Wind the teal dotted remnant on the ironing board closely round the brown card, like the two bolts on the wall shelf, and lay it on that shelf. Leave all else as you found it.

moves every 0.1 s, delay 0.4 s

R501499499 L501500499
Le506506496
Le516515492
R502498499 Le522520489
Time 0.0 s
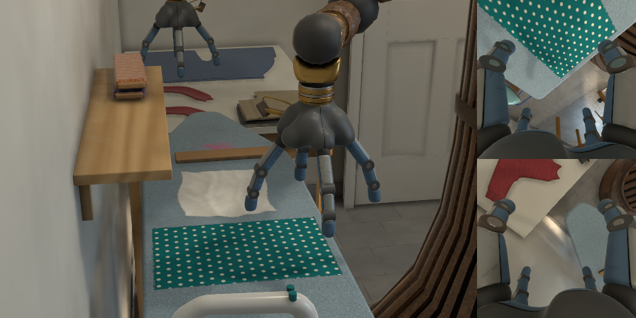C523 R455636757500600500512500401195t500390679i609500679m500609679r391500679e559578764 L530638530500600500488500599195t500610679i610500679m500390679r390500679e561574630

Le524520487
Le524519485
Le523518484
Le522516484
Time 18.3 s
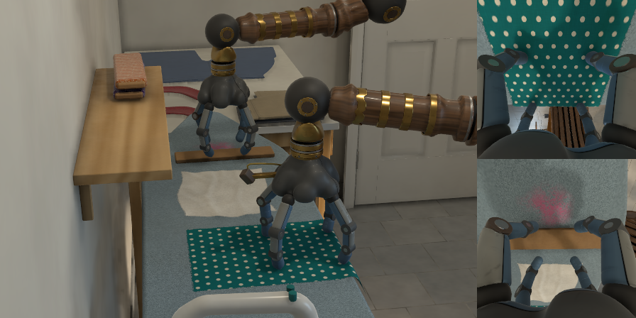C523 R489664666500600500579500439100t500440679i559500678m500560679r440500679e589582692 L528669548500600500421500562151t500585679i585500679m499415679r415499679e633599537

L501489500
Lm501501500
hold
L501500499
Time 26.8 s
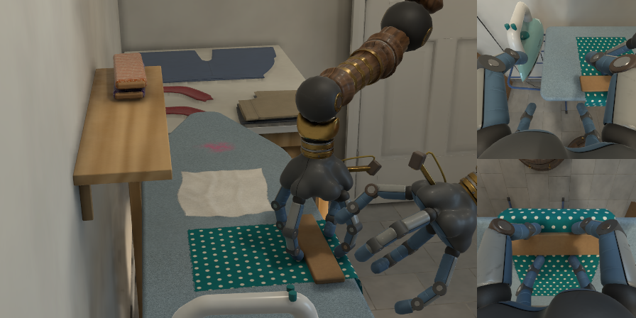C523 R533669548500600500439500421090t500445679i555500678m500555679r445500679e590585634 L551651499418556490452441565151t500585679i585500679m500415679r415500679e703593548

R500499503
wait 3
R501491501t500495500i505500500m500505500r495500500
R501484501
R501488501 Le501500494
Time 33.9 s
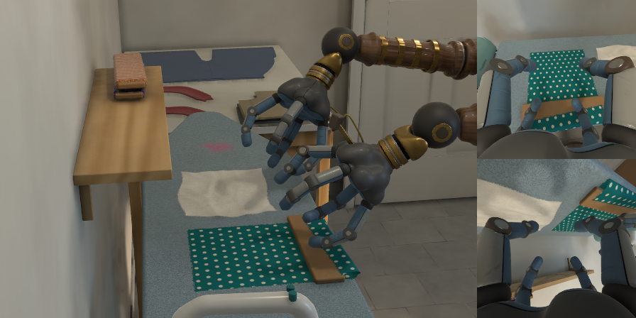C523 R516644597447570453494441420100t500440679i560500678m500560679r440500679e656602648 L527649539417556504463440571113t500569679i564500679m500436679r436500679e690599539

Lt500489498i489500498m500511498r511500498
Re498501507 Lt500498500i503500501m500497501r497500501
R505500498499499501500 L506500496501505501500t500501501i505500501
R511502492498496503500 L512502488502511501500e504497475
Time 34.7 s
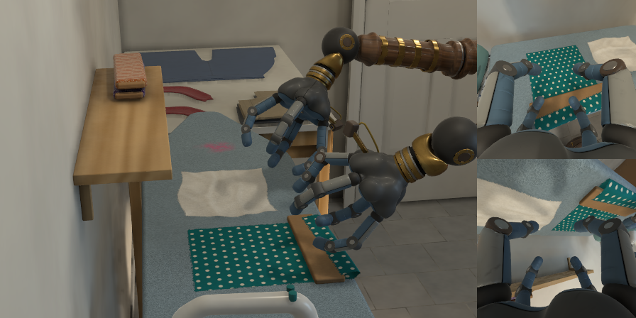C523 R517644596446569451496440420100t500440679i560500678m500560679r440500679e658602650 L531649535418554519476438574097t500559679i557500679m500442679r442500679e693597529

R530511475494489510500 L516503483503518501500
R527515478494490508500 L515507485502516502500
R519518485496493506500 L512512490501512502500
R510518493498497504500 L506515498501506501500
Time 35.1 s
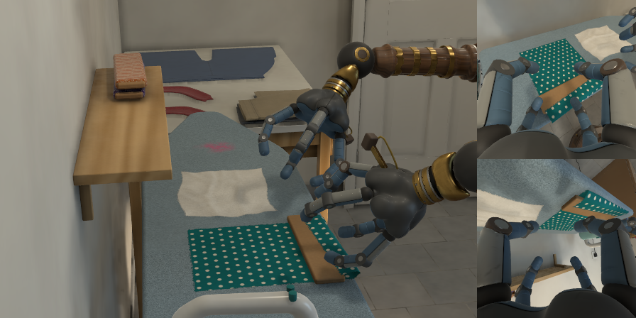C523 R528648585447559439515435425100t500440679i560500678m500560679r440500679e668600651 L539650527425552541497435576100t500560679i559500679m500440679r440500679e692596519

R504514498499499502500 L503514502500502501500e496500499
R502506501 L502507502
hold
hold
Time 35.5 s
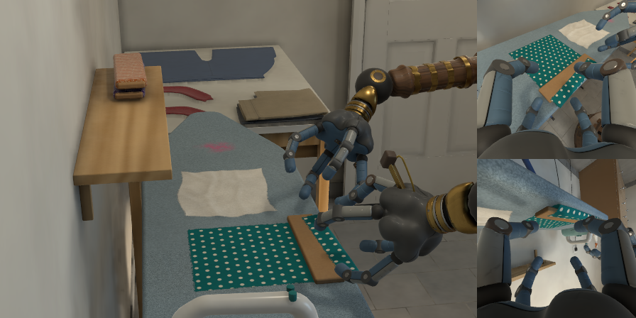C523 R538654576449549429532434432100t500440679i560500678m500560679r440500679e672599653 L544654522434548558515433573100t500560679i560500679m500440679r440500679e686598518

hold
hold
L500499502
L500499503
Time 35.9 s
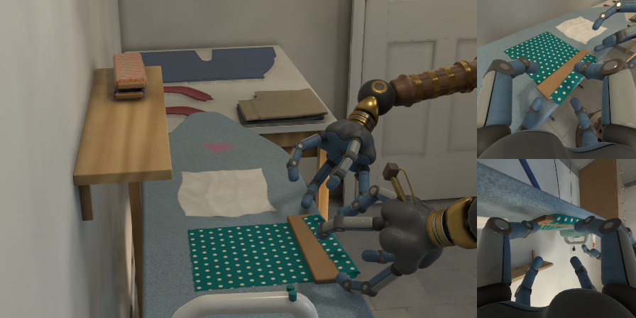C523 R538657576449547428533434433100t500440679i560500678m500560679r440500679e672599653 L545657522434547558516433573100t500560679i560500679m500440679r440500679e686597517

L500499503
hold
hold
hold
Le502499494
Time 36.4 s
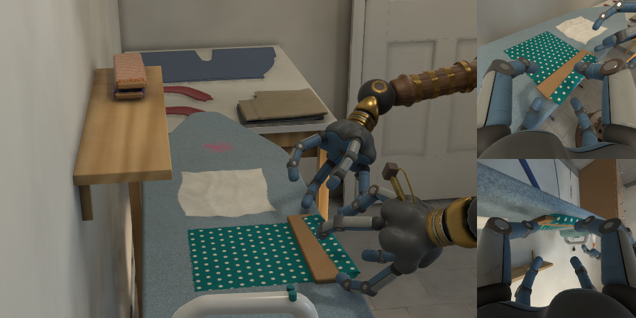C523 R538657576449548428533434433100t500440679i560500678m500560679r440500679e672599653 L545657523434548558516433573100t500560679i560500679m500440679r440500679e686597517

Le503497488
Le504496486
Le504495485
Le504495484
Le503494484
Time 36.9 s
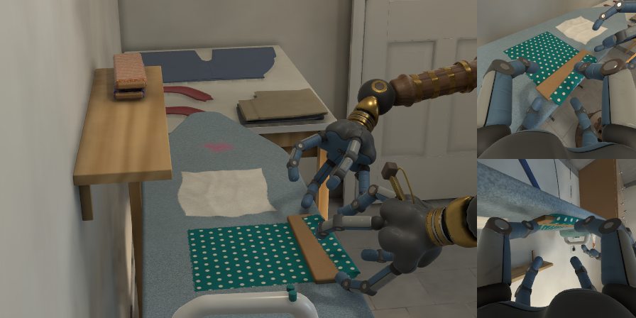C523 R538657576449548428533433433100t500440679i560500678m500560679r440500679e672599653 L545657523434548558516433573100t500560679i560500679m500440679r440500679e686597515

Le503494484
Le503494484
R500495501 L501494501t500505500i505500500m500495500r495500500e504495486
R500488502 L501485502500499500500t500511500i511500500m500489500r489500500e506495491
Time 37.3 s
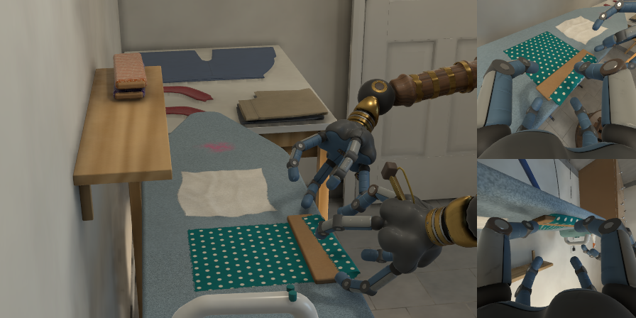C523 R538657576449548428533434433100t500440679i560500678m500560679r440500679e672599653 L545657523434548558516433573100t500560679i560500679m500440679r440500679e688595508

R494483508501503498500 L502482506499495500500t500516500i516500500m500484500r484500500
R483482517504507494500 L504486515498489499500t500517500i518500500m500482500r482500500
R474484525505510491500 L505491521498485499500t500515500i516500500m500484500r484500500
R470486528505511490500 L505494525498483499500
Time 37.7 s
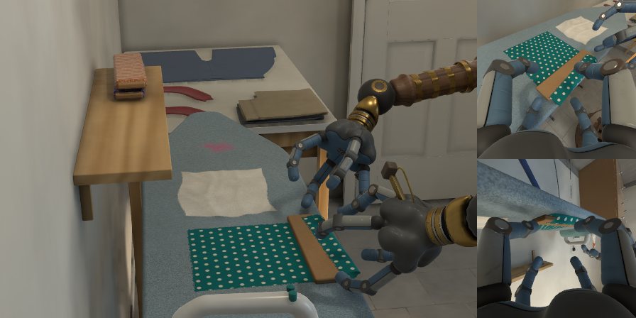C523 R538656576449548428532433433100t500440679i560500678m500560679r440500679e672599653 L545655523434548558516433573104t500562679i562500679m500438679r438500679e690592502

R471488527506511490500 L504497524498483499500
R473489524505510492500 L503497523499484499500e517502532
R478490520504509493500 L504497521499485499500e514502533
R485493515504507494500 L504497520498485498500e511502537
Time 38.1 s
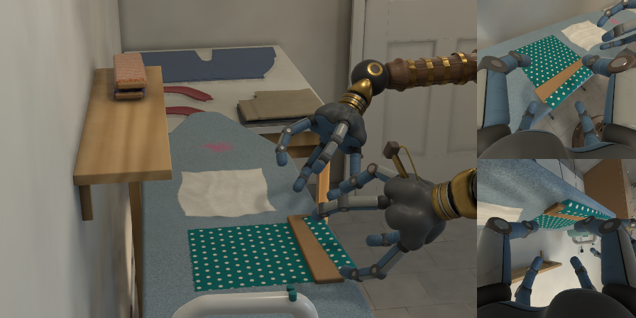C523 R530649584447557437518435426100t500440679i560500678m500560679r440500679e667600651 L546650528426550544501435576144t500582679i581500679m500419679r418500680e700590506

R490495511503504496500 L504498519498486498500e508503542
R494497506501502498500 L503497519498486499500e506502544
R498498503 L503498519498486499500e505501545
L503498519498486499500e502500545
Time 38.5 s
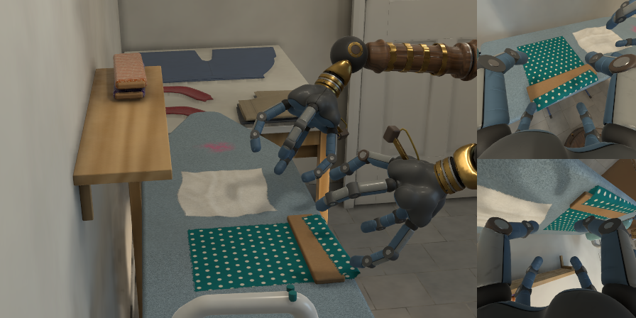C523 R518645594446567449499439421100t500440679i560500678m500560679r440500679e657602652 L547649537418553524481437575149t500585679i584500679m500416679r416500679e707591522

L503503518498486498500e499499545
L502508517498487499500e496498543
L500516511499491500500e493501524
L497523504
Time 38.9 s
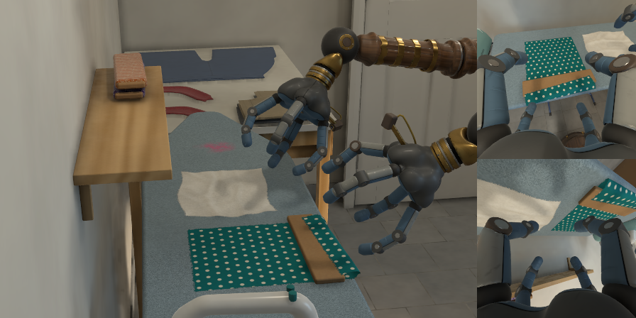C523 R516644597447570452494440420100t500440679i560500678m500560679r440500679e655602652 L548649545416555504464439571149t500585679i584500679m500416679r416500679e709591541

L494521500
L491513498
L490506498500500499500
L489502498
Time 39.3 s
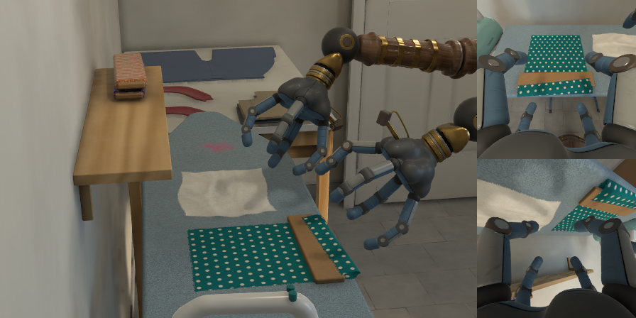C523 R516644597447570452494440420100t500440679i560500678m500560679r440500679e655602652 L548654550418556490452441565149t500585679i584500679m500416679r415500679e707592553

L490498499
L491496499
L491495499
L490495498r501501500
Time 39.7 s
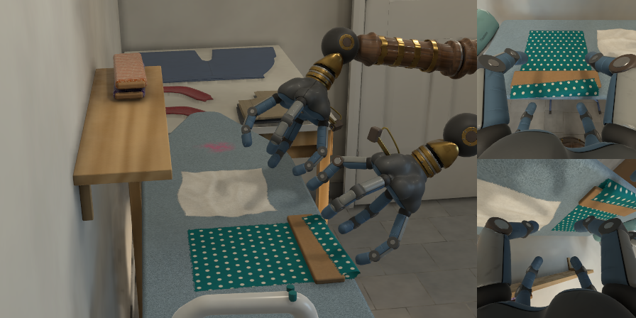C523 R516644597447570452495440420100t500440679i560500678m500560679r440500679e655602652 L543659550418556490452441565149t500585679i584500679m500416679r415500679e701594553

L488495498m501502500r502502500
L487496497r504503500
R499500500 L487494497m503505501
L488492497m504506501r506504501
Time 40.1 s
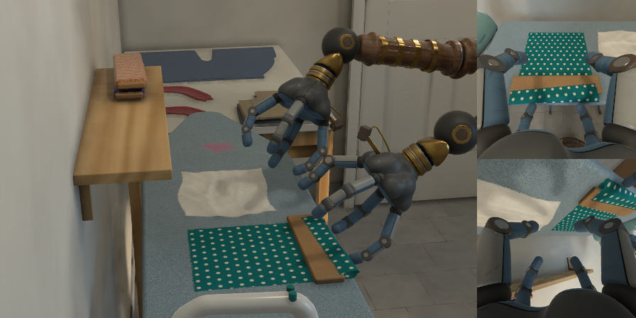C523 R516644597447570452495440420100t500440679i560500678m500560679r440500679e655602652 L540658550419557490451442565152t500585679i584500679m499413679r413498679e698595552

L488493498r503502501
L489494498m500501500r500499500
L485496498m499499500r499499500
L480498498
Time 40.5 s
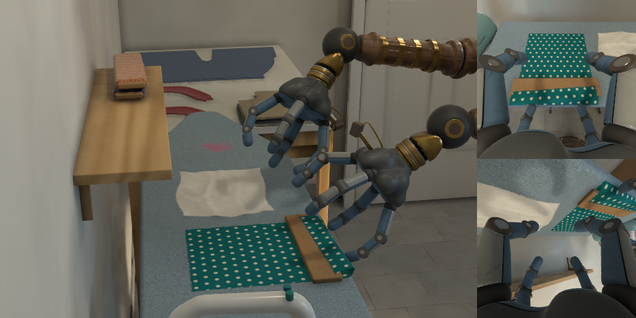C523 R516644597447570452495440420100t500440679i560500678m500560679r440500679e655602652 L536656549419558490451442565151t500585679i584500679m500414679r415500678e695597551

L476498497
L475498496
L480491494
L487483493500501500500t500497500i498500500m500501500r502500500
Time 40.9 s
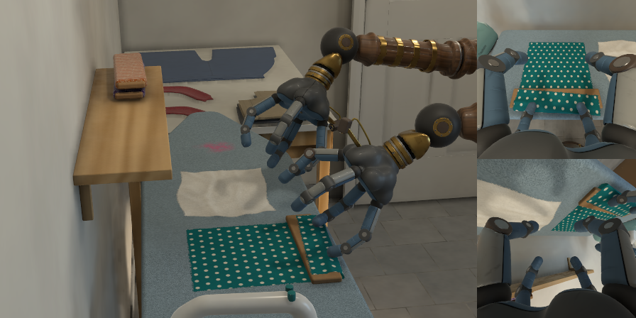C523 R516644597447570452495440420100t500440679i560500678m500560679r440500679e655602652 L529654548418556490452442565149t500585679i584500679m501416679r416500679e688599550

L500483489501506501500t500492500i492500500m500507500r508500500
L512488484502511501500t500488500i488500500m500511500r512500500
L518494482502514501500i488500500m500511500r512500500
L518499482502515502500t500494500i488500500m500512500r512500500
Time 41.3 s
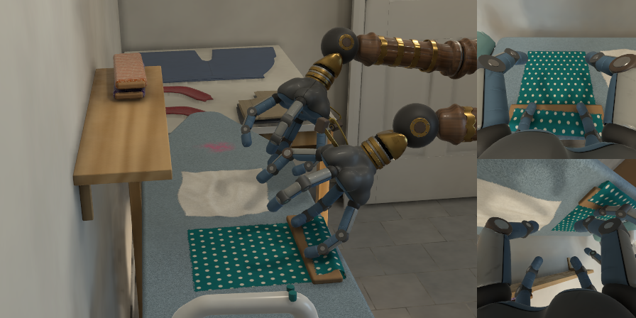C523 R516644597447570452494440420100t500440679i560500678m500560679r440500679e655602652 L519652546418556490452442565149t500585679i584500679m500416679r416500679e680601548

R503500498500499501500 L518502483502515502500t500497500i488500500m500512500r512500500
R508502494499497502500 L518502483502516501500t500496500i489500500m500512500r511500500
R513504489498495504500 L520502483502516501500t500492500i495500500m500505500r505500500
R521506482496492507500 L521503483502517501500t500489500i496500500m500505500r504500500
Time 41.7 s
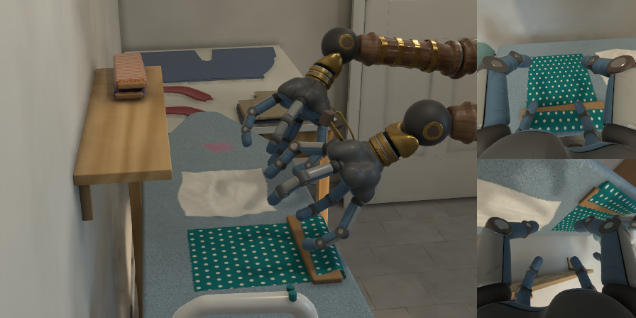C523 R516644597447570452495440420100t500440679i560500678m500560679r440500679e655602652 L523647540417555505464440571127t500573679i573500679m500426679r428500679e686600541

R528508477494489509500 L522503482502518501500t500496499i493500499m500507499r507500499
R531510474493487510500e524495497 L522502481503519502500t500499500i498500500m500503500r502500500
R531510474494487510500 L521503481503518502500t500498500i498500500m500503500r502500500
R527514478495489509500 L519507484502517502500t500491499i492500499m500508499r508500499
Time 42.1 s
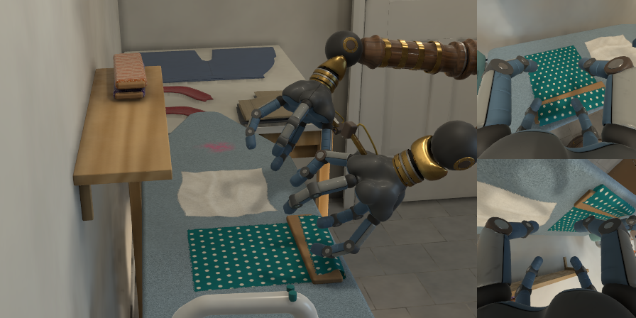C523 R520645593447566447502439421100t500440679i560500678m500560679r440500679e661601651 L531649533420553526483437576110t500567679i562500679m500437679r438500679e690598532

R521517482495492507500 L516512489502514501500t500498500i501500500m500499500r499500500
R512518490497496504500 L510516495501508501500t500499500
R506516497499498502500 L505516501500503501500t500502501
R503509501 L503510502t500501500
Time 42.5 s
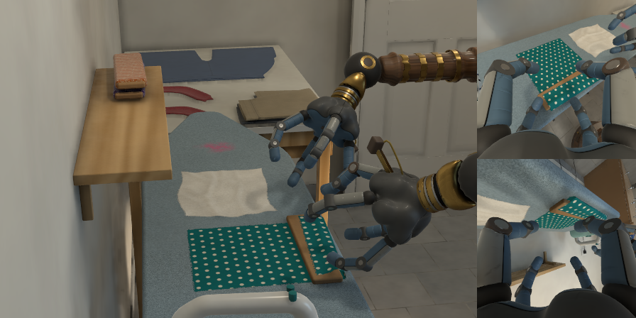C523 R533649580449553432526434429100t500440679i560500678m500560679r440500679e670600651 L541650525428550549505434575100t500562679i558500679m500442679r442500679e686599528

hold
R501499501
hold
R500500500 L500501501
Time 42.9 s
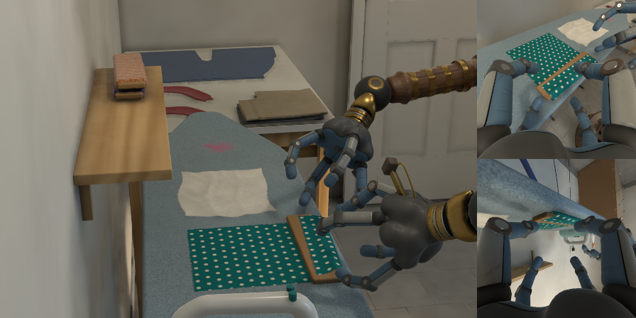C523 R537656576451548428534434433100t500440679i560500678m500560679r440500679e671599652 L545656523433548557515434573098t500559679i558500679m500441679r442500679e683600528

R500504500500501500500 L498504502500501500500
R500507499 L497507502
R500507497 L498508503
R501506496 L500507504
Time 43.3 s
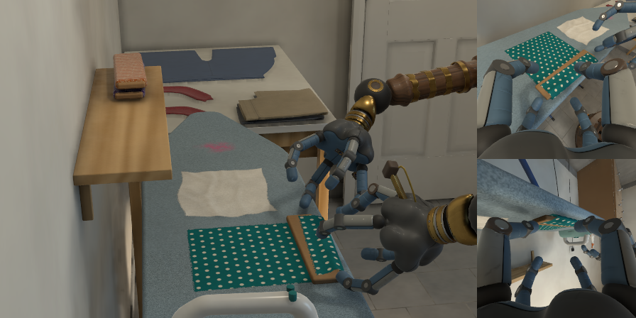C523 R538657576451548427534434433100t500440679i560500678m500560679r440500679e670600652 L545657523433548557514434573100t500560679i559500679m500441679r441500679e683600528

R502504496 L500503505
R502501496 L501501506
R502500495 L501501508e502499496
R501500496498501500500 L500500507502500500500m498499500
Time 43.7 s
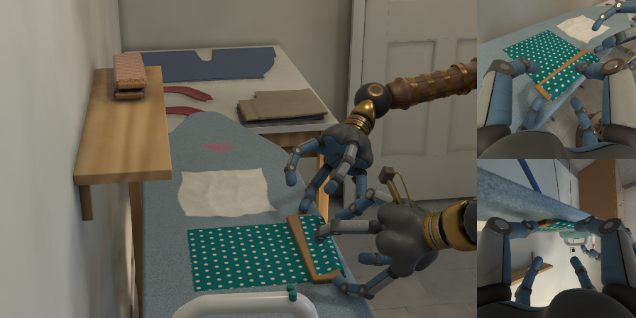C523 R537660575450548428533434433100t500440679i560500678m500560679r440500679e670600652 L544660523433548557515433573100t500560679i559500679m500441679r441500679e681600528

R500499500492501499500 L500499502508500501500m497499500
R501497504486500498500t500500501 L500497498514501502500m495500500
R500495506484499498500 L500496497517501502500
R498493507484499496500 L499495497517501500500m493500500
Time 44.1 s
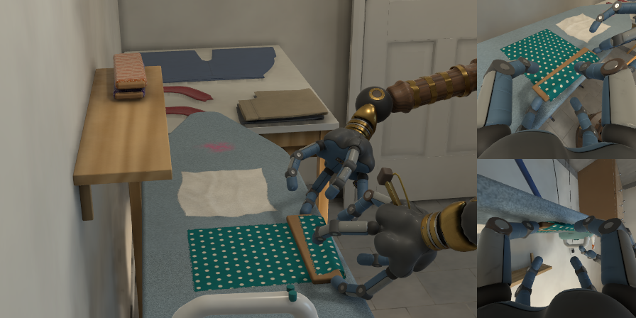C523 R537661573450548428533434433100t500440678i560500678m500560679r440500679e669600652 L543661526433548557515434573100t500560679i559500679m503440679r441500679e682600527

R494491504489500490500 L495493499514501493500m492500500
R491489501495500484500t500503500 L491491500511500486500m491500500
R490489499497500482500 L489490501509500483500
R489489499498500481500 L489490501508500482500m493502500
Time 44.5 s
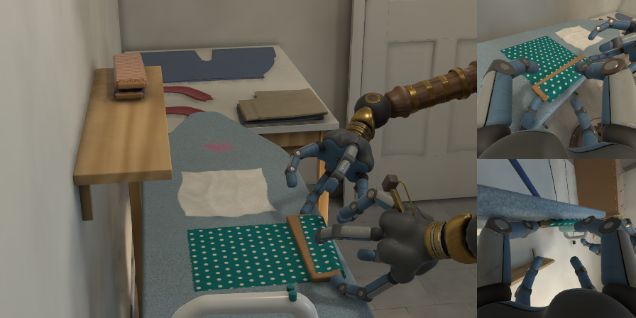C523 R537659574450535421531422446102t500439679i560500678m500560679r440500679e667600653 L544658523432536564516422561100t500560679i559500679m504440679r441500679e676601529

R489490498498502481500t500504499 L488490501507498482500m495504500
R488491497499504482500t500505499 L486491501506496482500m496506500
R488493497500505482500 L486493501505495482500m497507500
R488494497500505482500 L486494502505494483500m497509500
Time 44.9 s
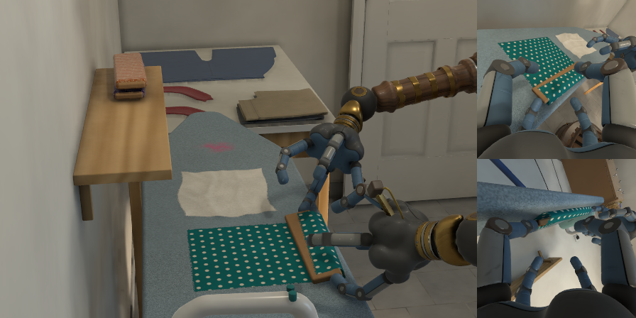C523 R534655575456539419514414451102t500438680i560500678m500560679r440500679e663601654 L540655522438539568501414551104t500560679i559500679m499436679r441500679e669602529

R487495497500506482500t500504500 L485494502505494483500m497510499
R487495497501506481500 L485495501504495482500m497510499
R487497496502504481500t500505499 L485496502502496482500m496511499
R486498495503503482500 L484497503501496482500m496510499
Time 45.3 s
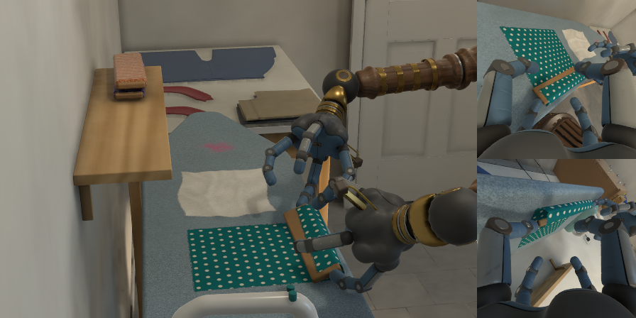C523 R528652575464550421487414451101t500439679i560500678m500560679r440500679e654602654 L535653521446550568475414544105t500560679i559500679m498435679r441500679e658602531

R487499495504503482500 L484499504500496481500m496510499
R488500494505503482500 L485500504500497481500m495509499
R488501494505503482500t500503500 L485500503500497481500m494509499
R487501495505503482500 L485501503500497481500
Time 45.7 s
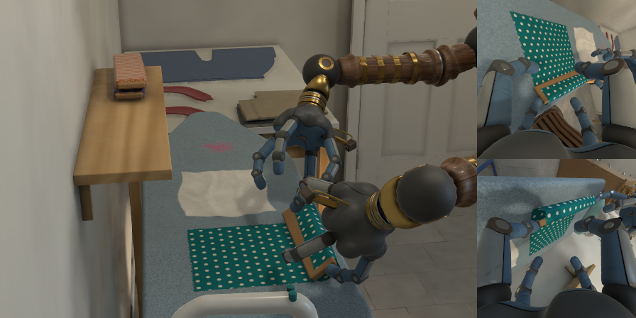C523 R521652575475563426457425450100t500440679i560500678m500560679r440500679e637602655 L529652519457563565446425538102t500560679i559500679m501438679r441500679e642601535

R487503495505502482500 L486503504499498481500m492509499
R488504494506502482500t500503500 L486504503499498481500
R489505495506502482500 L486504503499498481500
R490505495506502482500 L487505503498498481500m491508498
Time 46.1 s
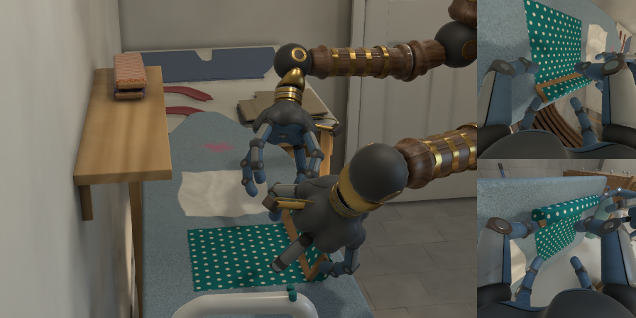C523 R516653574490574433437443447100t500441678i560500678m500560679r440500679e619599655 L522653519474574562426444536100t500560679i559500679m502440679r441500679e623596536

R490506495506502483500t500504500 L488506503498498481500
R491506495505502485500 L489506503498498483500m490507498
R494507496503502491500 L493506503499499490500m490507499
R497506498 L497505503
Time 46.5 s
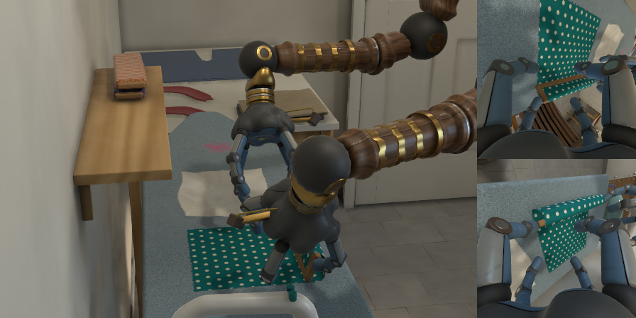C523 R510655573510580441424468443100t500440679i560500678m500560679r440500679e598592653 L517655519495580560412468536100t500560679i559500679m502441679r441500679e605588534

R498502501 L498502501m489507499
R498498503499501502500t500504500 L497499499500499503500
R499497504498498508500 L499496498499501509500
R504494504498496514500 L504494499498503514500m496504499
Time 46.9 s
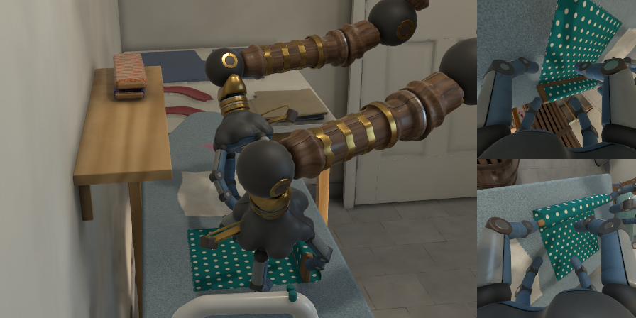C523 R506659572524581447419486442101t500440679i560500678m500560679r440500679e585585650 L513659518511581558408487536100t500560679i559500679m501441678r441500679e594581530

R518491503498495516500 L517491504497505516500m496501500
R529489501498495516500t500497500 L529489508497505516500m506496501
R526490495498495516500 L524489513498506516500m508494501
R514491489499494517500t500497500 L511491515498506516500m508495501
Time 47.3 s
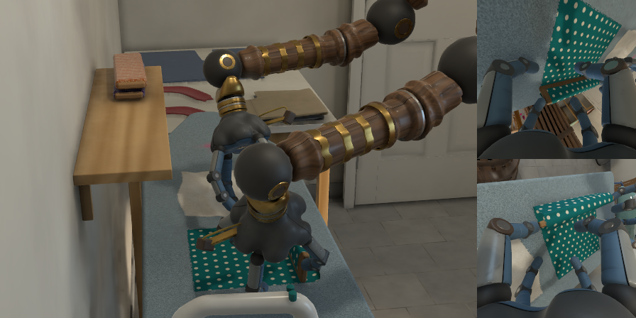C523 R505659574519582446423479440097t500444679i560500678m500560679r440500679e590588652 L512659517506582557410480538095t500560679i559500679m492446678r441500679e599584532

R499494489499494517500 L497494511498506517500
R489496493498494516500t500499500 L488496504498507517500
R486497497498494517500 L486497501498507517500m501499500
R489497499498494517500 L488497499498506517500
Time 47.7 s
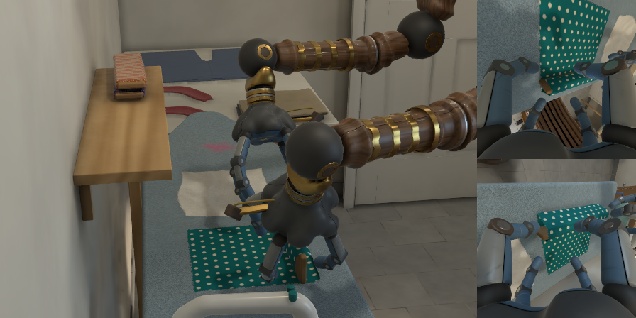C523 R514654572503584445435460435099t500441679i560500678m500560679r440500679e609596654 L521654521490584553421461547098t500560679i559500679m497443678r441500679e619595538

R497498506498494517500 L498498495497506517500
R503499513498494517500 L507499490497506517500
R509501511498494517500 L511501493498506517500
R510501504499494518500 L510502499498506517500
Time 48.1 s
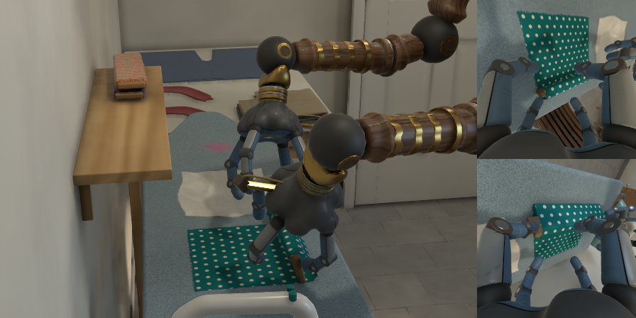C523 R509653569487581443454444431100t500440679i560500678m500560679r440500679e614598654 L515653522474582552439445556100t500560679i559500679m500441679r441500679e625597538

R510503501499495517500 L510502502497506517500
R509504501498495517500 L510503502497505517500
R510504501498494517500 L510504502498506517500
R510504502498494517500 L510504502498506517500
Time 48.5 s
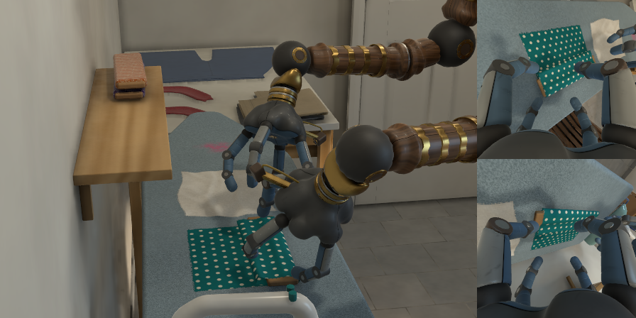C523 R510653572472575439478434429100t500440679i560500678m500560679r440500679e628601655 L516653519459575552460434564100t500560679i559500679m500440679r441500679e637600536

R510505503498494517500 L510504501497506517500
R510505503498494517500 L510505502497506517500
R510506503498494517500 L510506501498506517500
R508506503498494517500 L509506501498506517500
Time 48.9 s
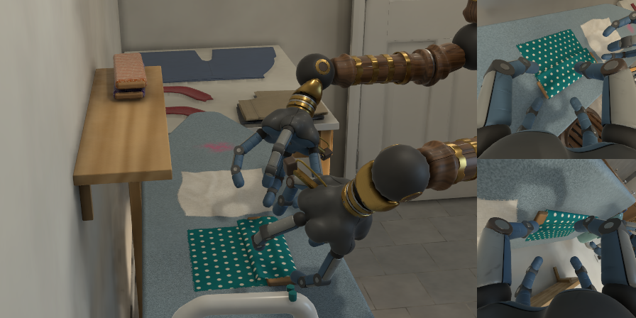C523 R513654572460564435502430429100t500440679i560500678m500560679r440500679e641602654 L520654520446565553484430570100t500560679i559500679m500440679r441500679e650602534

R505504502499497511500 L506504501498504511500
L503501500
R501499501
hold
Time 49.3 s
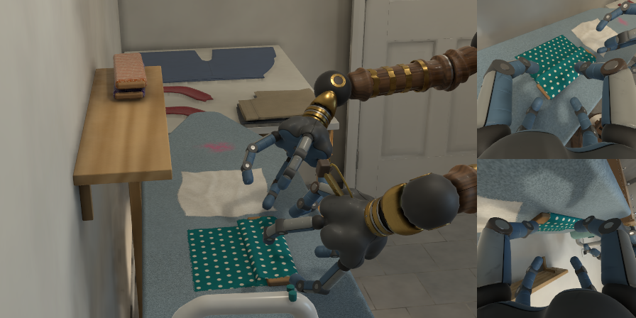C523 R517656573451551429527432432100t500440679i560500678m500560679r440500679e650602654 L523656520436552556509432573100t500560679i559500679m500440679r441500679e658602532

L501498501t500502500i503500500m500497500r497500500
R501493502 L501491502t500508500i509500500m500492500r491500500
R502486504 L501483502500499499500t500513500i514500500m500487500r486500500
R506485515e510500496 L499483505499497495500t500516500i517500500m500483500r483500500
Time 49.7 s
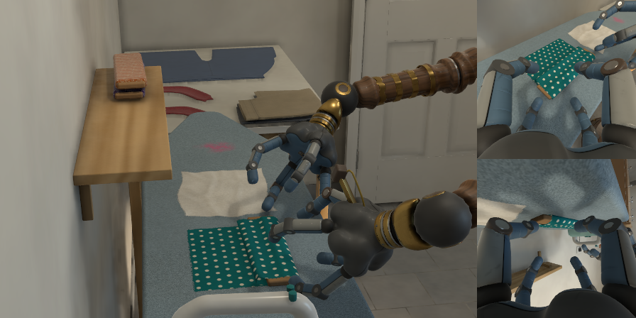C523 R518657573449548428533434433100t500440679i560500678m500560679r440500679e651602654 L524657520434548557515434573100t500560679i559500679m500440679r441500679e659602532

R511488527e517499495 L496489510497494490500t500517500i518500500m500482500r482500500
R513491533 L494495513495492487500t500512500m500487500r487500500
R513494534500499500500 L493499514495491486500
R510497527 L493501514495491486500
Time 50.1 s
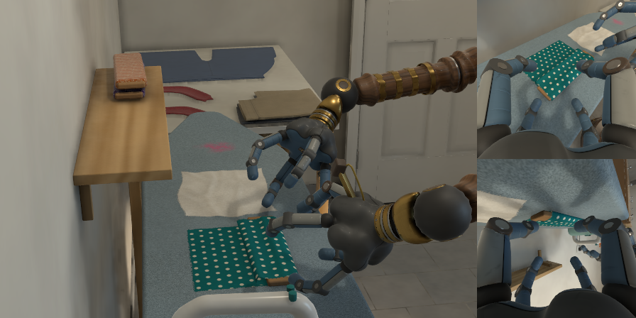C523 R518653575449548428533434433100t500440679i560500678m500560679r440500679e654602653 L524653520434550556513434574119t500570679i569500679m500431679r431500679e661602532

R506498518 L492502514495491485500
R503499509 L493503513495491485500m500499500
R502500503 L493502512495491485500
L493502514495491485500
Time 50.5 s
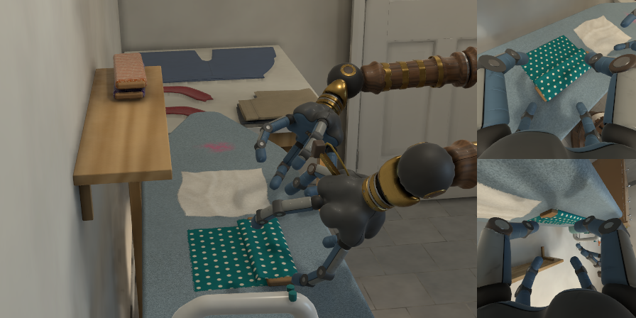C523 R523650588450548428533434433100t500440679i560500678m500560679r440500679e662601652 L521652525439566545491438578148t500584679i584500679m500416679r416500679e661602533

L493502514494491485500
L493502513494492485500
L493502513495492485500
L492503513495491485500
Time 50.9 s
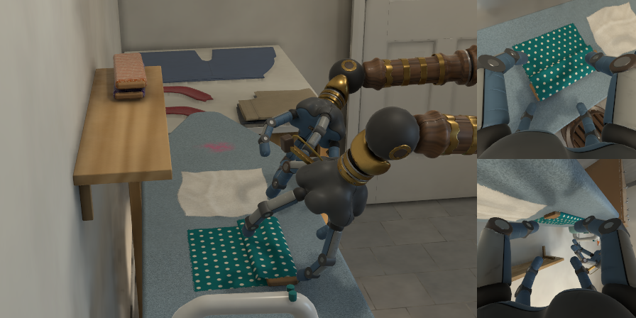C523 R524650592450548428533434433100t500440679i560500678m500560679r440500679e663601652 L518654530451581532467449579149t500584679i584500679m500416679r416500679e652602535

L492503513494491485500e463492518
L493502514495491485500
L493502514495491485500
L492503512494491485500
